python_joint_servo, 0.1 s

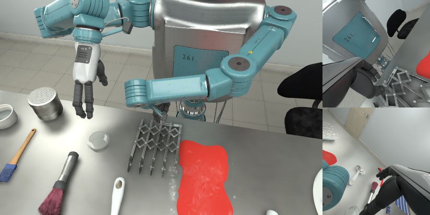R joints 102 55 -63 116 -106 98 -125, 486 -247 277, 0 0 -100, 100 0 0, 96, tips 15 -12 123, 21 106 124, 4 106 125. L joints 91 -21 -93 53 118 -106 -120, 340 -108 65, 0 0 -100, 95 -30 -1, 22, tips 15 -28 124, 21 -65 125, 4 -65 125. Torso joints 313. Camera 854 -2 687, -66 -13 -74, -20 98 0
right.servo_j([1.772, 0.966, -1.092, 2.024, -1.852, 1.702, -2.179])
right.gripper.move(0.096)
right.move_thumb(0.015, -0.012, 0.123)
right.move_index(0.021, 0.106, 0.124)
right.move_middle(0.004, 0.106, 0.125)
left.servo_j([1.587, -0.368, -1.626, 0.924, 2.058, -1.847, -2.088])
left.gripper.move(0.022)
left.move_thumb(0.015, -0.028, 0.124)
left.move_index(0.021, -0.065, 0.125)
left.move_middle(0.004, -0.065, 0.125)
torso.move(0.313)

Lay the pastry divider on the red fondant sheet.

left.servo_j([1.590, -0.366, -1.623, 0.927, 2.059, -1.851, -2.084])
left.move_index(0.021, -0.066, 0.125)
